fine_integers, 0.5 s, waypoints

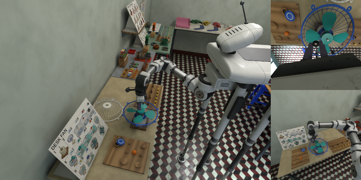R 684 81 218, 0 0 -100, 6 -100 0, 22. Base. Camera 732 970 1044, -1 -79 -61, -100 -2 5
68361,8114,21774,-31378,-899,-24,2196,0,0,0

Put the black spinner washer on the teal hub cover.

66392,3099,18219,-31379,-895,109,0,-64,11,-1
